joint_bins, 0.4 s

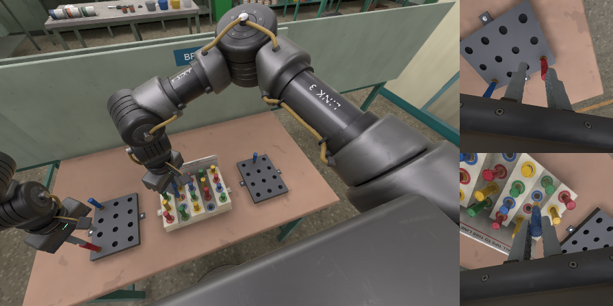R joints 102 -9 -109 97 -68 9 148, 427 51 185, 0 -1 -100, -75 67 0, 16. L joints 103 46 -122 133 -67 -9 -138, 382 306 152, 0 0 -100, -77 64 0, 27. Torso joints 820. Base. Camera 120 -23 689, 58 -21 -78, -34 -94 0

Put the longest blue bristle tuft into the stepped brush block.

110 124 117 118 134 113 121 0 120 146 124 119 131 120 101 64 128 128 128 128
